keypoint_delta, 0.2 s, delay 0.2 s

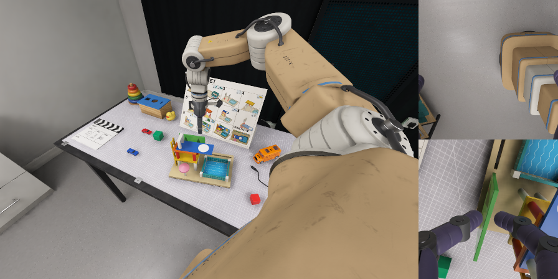R -37 457 520, -1 100 -2, 2 -2 -100, 11, tips 0 -14 146, 0 14 146. L -522 240 -108, 0 100 0, 64 0 77, 126, tips 0 75 146, 0 -74 147. Base. Head -50 45. Camera 1375, 0 71 71, 100 0 0

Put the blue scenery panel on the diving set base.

R506489502499499509509501501t500499500i500500500 L500500500500500500500500500 E501500
